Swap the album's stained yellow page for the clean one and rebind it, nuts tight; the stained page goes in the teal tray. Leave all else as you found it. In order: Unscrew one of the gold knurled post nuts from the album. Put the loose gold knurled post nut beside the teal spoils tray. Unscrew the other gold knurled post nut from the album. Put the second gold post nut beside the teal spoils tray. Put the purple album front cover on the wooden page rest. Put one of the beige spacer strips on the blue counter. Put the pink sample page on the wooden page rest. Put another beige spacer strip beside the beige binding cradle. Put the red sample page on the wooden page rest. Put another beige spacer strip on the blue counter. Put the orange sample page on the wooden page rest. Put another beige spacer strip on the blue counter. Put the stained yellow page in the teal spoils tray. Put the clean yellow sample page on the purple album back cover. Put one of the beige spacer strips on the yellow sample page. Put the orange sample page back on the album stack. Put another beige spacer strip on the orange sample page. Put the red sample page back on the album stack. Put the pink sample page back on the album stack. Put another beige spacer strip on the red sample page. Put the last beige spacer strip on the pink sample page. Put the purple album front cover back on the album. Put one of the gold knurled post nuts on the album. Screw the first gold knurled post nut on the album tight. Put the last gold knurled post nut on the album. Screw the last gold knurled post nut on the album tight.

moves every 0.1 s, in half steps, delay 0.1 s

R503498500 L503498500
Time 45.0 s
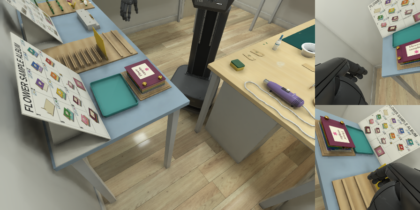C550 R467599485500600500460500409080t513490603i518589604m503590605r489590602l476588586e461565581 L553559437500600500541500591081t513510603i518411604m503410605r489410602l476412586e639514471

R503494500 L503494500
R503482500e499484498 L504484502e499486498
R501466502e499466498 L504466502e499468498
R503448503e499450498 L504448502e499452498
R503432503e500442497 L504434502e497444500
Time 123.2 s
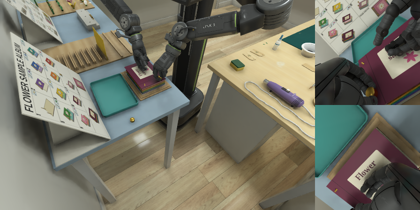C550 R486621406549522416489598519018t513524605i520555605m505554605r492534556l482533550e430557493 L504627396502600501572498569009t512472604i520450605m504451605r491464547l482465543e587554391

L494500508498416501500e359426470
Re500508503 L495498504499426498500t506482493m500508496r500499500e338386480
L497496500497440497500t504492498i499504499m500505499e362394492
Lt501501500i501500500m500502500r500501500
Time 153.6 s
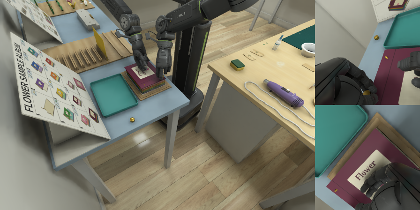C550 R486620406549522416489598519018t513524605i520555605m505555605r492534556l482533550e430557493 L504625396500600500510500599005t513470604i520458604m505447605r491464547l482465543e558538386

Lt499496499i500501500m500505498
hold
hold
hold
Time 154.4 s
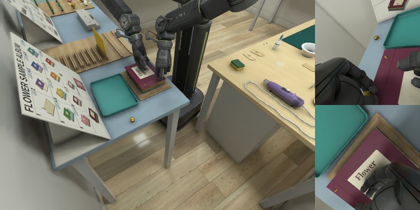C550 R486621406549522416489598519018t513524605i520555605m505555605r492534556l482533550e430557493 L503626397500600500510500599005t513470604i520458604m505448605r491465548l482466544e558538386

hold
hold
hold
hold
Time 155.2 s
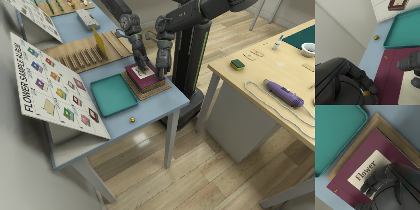C550 R486621406549522416489598519018t513524605i520555605m505555606r492534556l482533550e430557493 L503626396500600500510500599005t513470604i520458604m505448605r491465548l482466544e558538386

hold
Rm500508500
hold
hold
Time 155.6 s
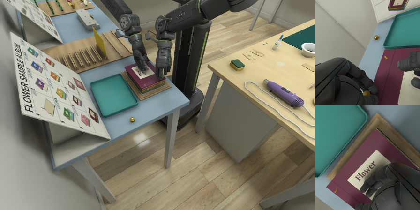C550 R486621406549522416489598519018t513524605i520555605m505555606r492534556l482533550e430557493 L503626396500600500510500599005t513470604i520458604m505448605r491465548l482466544e558538386

hold
hold
hold
hold
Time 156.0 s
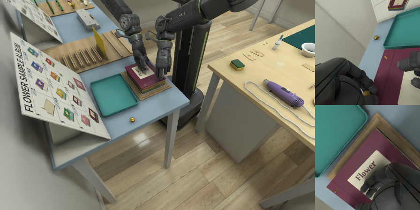C550 R486621406549522416489598519018t513524605i520555605m505554605r492534556l482533550e430557493 L503626396500600500510500599005t513470604i520458604m505448605r491465548l482466544e558538386

hold
Rm501510501
hold
hold
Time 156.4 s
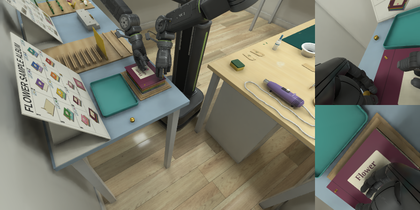C550 R486621406549522416489598519018t513524605i520555605m505554605r492534556l482533550e430557493 L503625397500600500510500599005t513470604i520458604m505448605r491465548l482466544e558538386

hold
hold
hold
hold
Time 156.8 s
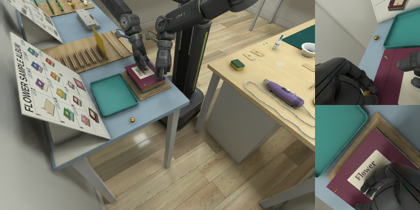C550 R486621406549522416489598519018t513524605i520555605m505554605r492534556l482533550e430557493 L503626396500600500510500599005t513470604i520458604m505448605r491465548l482466544e558538386

hold
hold
hold
hold
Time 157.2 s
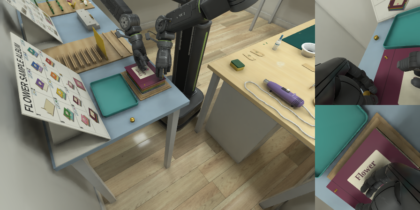C550 R486621406549522416489598519018t513524605i520555605m506554605r492534556l482533550e430557493 L503626396500600500510500599005t513470604i520458604m505448605r491465548l482466544e558538386

hold
hold
hold
hold
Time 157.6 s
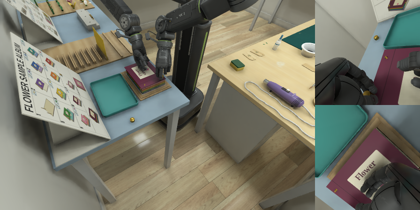C550 R486621406549522416489598519018t513524605i520555605m506554605r492534556l482533550e430557493 L503626396500600500510500599005t513470604i520458604m505448605r491465548l482466544e558538386

Rm500510502
hold
hold
hold
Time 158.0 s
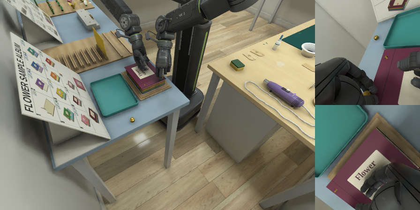C550 R486621406549522416489598519018t513524605i520555605m505555606r492534556l482533550e430557493 L503626396500600500510500599005t513470604i520458604m505448605r491465548l482466544e558538386

Rm500509500
hold
Rm500509500
Rm500509501
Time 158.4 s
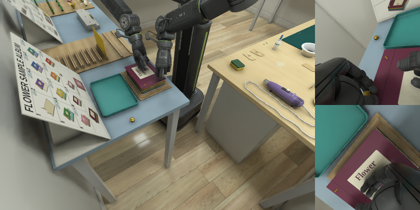C550 R486621406549522416489598519018t513524605i520555605m505555605r492534556l482533550e430557493 L503626396500600500510500599005t513470604i520458604m505448605r491465548l482466544e558538386

hold
hold
hold
hold
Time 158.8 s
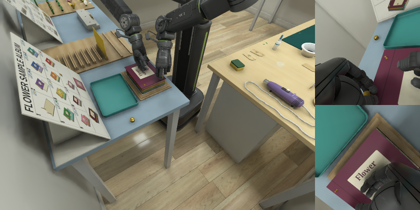C550 R486621406549522416489598519018t513524605i520555605m505555605r492534556l482533550e430557493 L503626396500600500510500599005t513470604i520458604m505448605r491465548l482466544e558538386

hold
hold
hold
hold
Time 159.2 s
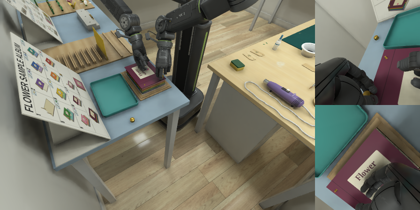C550 R486621406549522416489598519018t513524605i520555605m505555605r492534556l482533550e430557493 L503626396500600500510500599005t513470604i520458604m505448605r491465548l482466544e558538386

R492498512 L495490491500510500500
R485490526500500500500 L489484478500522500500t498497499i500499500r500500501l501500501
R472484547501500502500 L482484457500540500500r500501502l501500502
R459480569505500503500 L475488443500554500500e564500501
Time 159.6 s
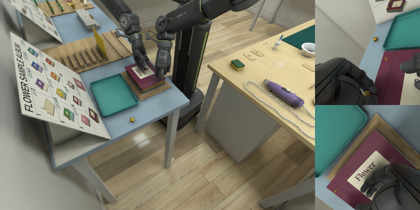C550 R485620407549522416489598519019t513524605i520555605m505557606r492534556l482533550e429556494 L503625395500600501515500599005t513470604i520458604m505448605r491465548l482466544e559537386

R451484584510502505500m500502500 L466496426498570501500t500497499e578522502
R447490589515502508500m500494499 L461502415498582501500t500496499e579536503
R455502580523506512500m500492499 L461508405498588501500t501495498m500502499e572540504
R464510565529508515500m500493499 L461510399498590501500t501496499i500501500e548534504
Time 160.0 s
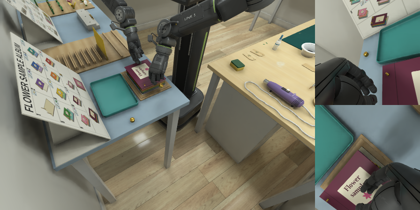C550 R478618419547527416486596524021t513524605i520555605m505562606r492534556l482533550e422552504 L498624385501600501547498588001t512469604i520457604m505452604r491465550l482466546e570539387

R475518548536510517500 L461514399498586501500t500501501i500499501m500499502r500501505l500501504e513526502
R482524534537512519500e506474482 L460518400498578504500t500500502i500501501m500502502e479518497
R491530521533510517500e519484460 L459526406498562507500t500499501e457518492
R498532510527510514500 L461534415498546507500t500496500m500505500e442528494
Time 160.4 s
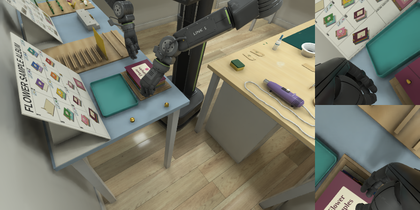C550 R473621427540545420480589540018t513524605i520555605m505555605r492534556l482533550e421546505 L492627369503600502583497556001t512467604i520457605m505451605r491466554l482467549e574543387

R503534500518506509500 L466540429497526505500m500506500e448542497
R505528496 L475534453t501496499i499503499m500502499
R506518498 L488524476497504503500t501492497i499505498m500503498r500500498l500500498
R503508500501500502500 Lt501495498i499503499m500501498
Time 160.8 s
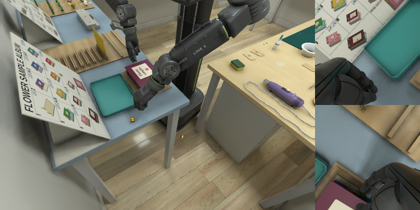C550 R472627428534556425477583551018t513524605i520555605m505555605r492534556l482533550e424546499 L486633356501600501592499538000t512465604i520457606m505456606r491466555l482467550e566548386

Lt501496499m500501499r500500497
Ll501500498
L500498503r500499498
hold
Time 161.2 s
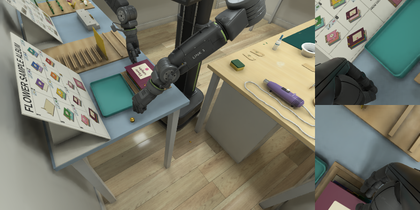C550 R473628427534557425476582552018t513524605i520555605m505555605r492534556l482533550e425547498 L486634355500600500593500538000t512464604i520458606m505456605r491466552l482467547e565549386

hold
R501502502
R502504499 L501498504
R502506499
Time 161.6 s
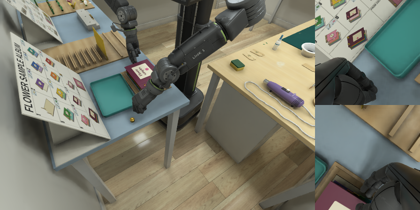C550 R473628427534557425476582552018t513524605i520555605m505555605r492534556l482533550e425547498 L486634355500600500593500538000t512464604i520458606m505456605r492466551l482467546e565549386

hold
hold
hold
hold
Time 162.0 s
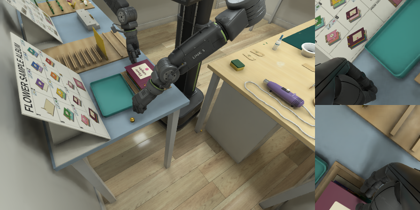C550 R473629427534557425476582552018t513524605i520555605m505555605r492534556l482533550e425548498 L486634355500600500593500538000t512464604i520458606m505456605r492466551l482467546e565549386

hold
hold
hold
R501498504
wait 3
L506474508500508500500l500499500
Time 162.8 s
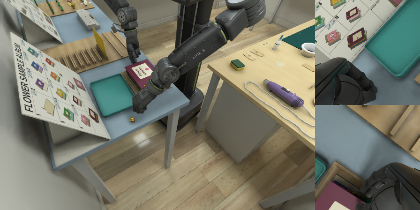C550 R473629427534557425476582552018t513524605i520555605m505555605r492534556l482533550e425548498 L486634355500600500592500538000t512464604i520458606m505456605r492466551l482467546e565549386

L513452512500516500500t501501500i500498500m500497500r500500501l500500501
L525440523500532500500t500509500i502489501m500491500r500500502
L539442533500546500500t500515501i501486501m500487501r500501504l500501503
L550450544500564500500t500514500i500486500m500489501r500501503
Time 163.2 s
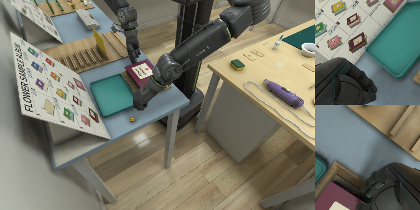C550 R473629427534557425476582552018t513524605i520555605m505555605r492534556l482533550e425548498 L488628357500600500596500528005t512468604i521452606m505450605r492466553l482467547e572547387

L560458549500576500500i499493499r500500502
L564462553501584502500l500500501
L567464554501588502500
L568464555503588500500
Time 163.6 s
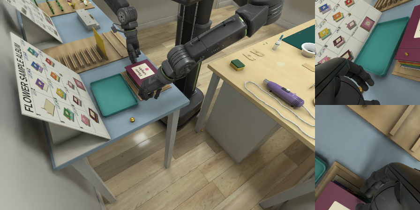C550 R473629427534557425476582552018t513524605i520555605m505555605r492534556l482533550e425548498 L496622363501600499600499494025t512479604i520442605m505442606r492466555l482467549e581549388

L564466553503584500500e524496506
L547476539503562500500
L528486524
hold
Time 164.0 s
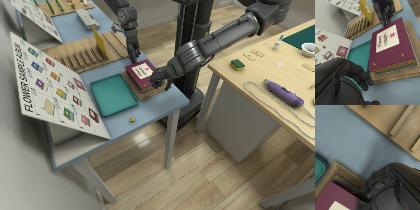C550 R473629427534557425476582552018t513524605i520555605m505555605r492534556l482533550e425548498 L507617371500600499586500449025t513480604i520442605m505442606r492466555l482467550e587549390

hold
hold
hold
hold
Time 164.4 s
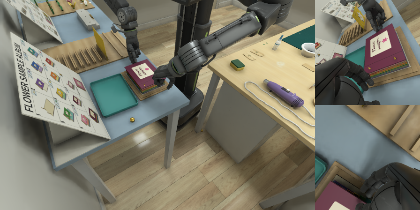C550 R473629427534557425476582552018t513524605i520555605m505555605r492534556l482533550e425548498 L507617372500600500584500446025t513480604i520442605m505442606r492466555l482467550e587549390

hold
L500498506
hold
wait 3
L536496477500484500500
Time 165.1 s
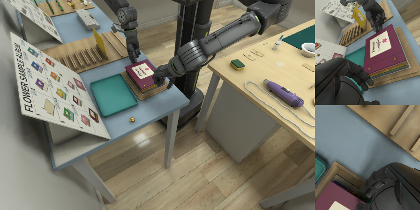C550 R473629427534557425476582552018t513524605i520555605m505555605r492534556l482533550e425548498 L507617372500600500584500446025t513480604i520442605m505442606r492466555l482467550e587549390

L572496452500468500500
L601496430500454500500
L611498424500448500500
L614498421499446498500
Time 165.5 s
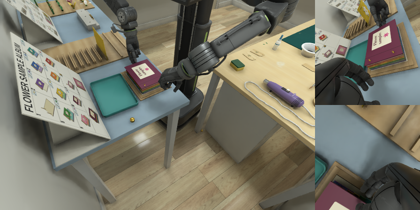C550 R473629427534557425476582552018t513524605i520555605m505555605r492534556l482533550e425548498 L516616366500600500591500458025t513480604i520442605m505442606r492466555l482467550e594549393

L614498421499444498500
L614498421497444500500
L610498425499448498500
L581498447499462498500
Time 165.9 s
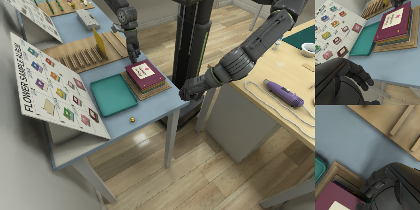C550 R473629427534557425476582552018t513524605i520555605m505555605r492534556l482533550e425548498 L534616353500600500599500487025t513480604i520442605m505442606r492466555l482467550e604548398

hold
hold
hold
hold
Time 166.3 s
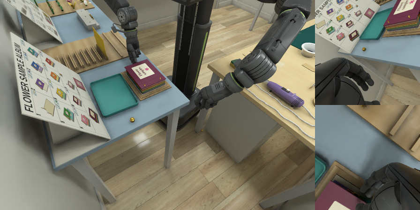C550 R473629427534557425476582552018t513524605i520555605m505555605r492534556l482533550e425548498 L544616346500600500600500504025t513480604i520442605m505442606r492466555l482467550e608548401

hold
L520510514502518480500
L542524527503536458500
L560534536505548441500
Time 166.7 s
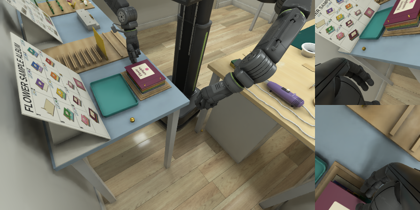C550 R473629427534557425476582552018t513524605i520555605m505555605r492534556l482533550e425548498 L546617347505600500600495499025t513480604i520442605m505442606r492466555l482467550e607548400

L565538539505554432500
L569540541506556430500
L570540543506556427500e465504477
L570540543506556427500e465500477
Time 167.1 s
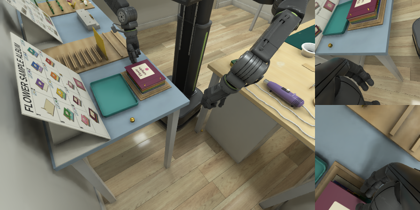C550 R473629427534557425476582552018t513524605i520555605m505555605r492534556l482533550e425548498 L555623352535594498590466475025t513480604i520442605m505442606r492466555l482467550e604548398

L566538541504554431500e466502482
L549526529504540449500
hold
hold
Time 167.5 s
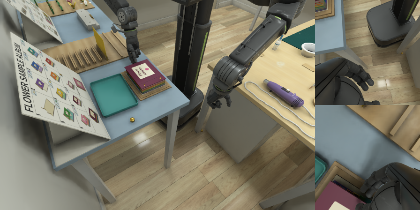C550 R473629427534557425476582552018t513524605i520555605m505555605r492534556l482533550e425548498 L567629358564576486562439451025t513480604i520442605m505442606r492466555l482467550e600549396

hold
hold
L501498504
R498488507 L479492515496486501500
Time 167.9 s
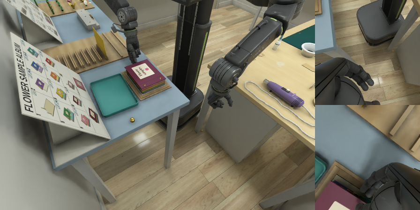C550 R473629427534557425476582552018t513524605i520555605m505555605r492534556l482533550e425548498 L568629358567572484556436448025t513480604i520442605m505442606r492466555l482467550e599549395

R493466516 L443482535490460503500
R491442526 L406472554484438509500
R492422531500500500500 L385466566479424513500
R495408531 L379462571476422515500
